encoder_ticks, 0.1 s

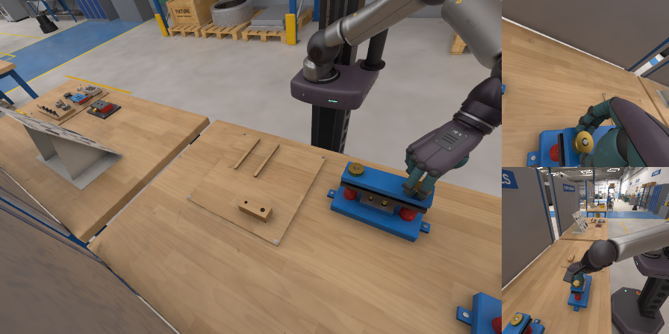R joints -84 57 -64 67 14 66 70, 505 414 134, 1 0 -100, 85 -53 1, 22, tips 3 28 123, 26 62 125, 7 69 126, -10 41 57, -22 41 52. Torso joints 650. Base. Camera 905 339 575, -48 -48 -73, -56 81 -17
1091,2699,1325,2806,2212,2798,2850,22,3,28,123,26,62,125,7,69,126,-10,41,57,-22,41,52,650,0,0,2048

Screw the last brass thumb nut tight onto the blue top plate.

1095,2701,1324,2801,2212,2813,2857,7,25,62,110,22,48,119,5,48,116,-11,42,57,-21,41,52,650,0,0,2048
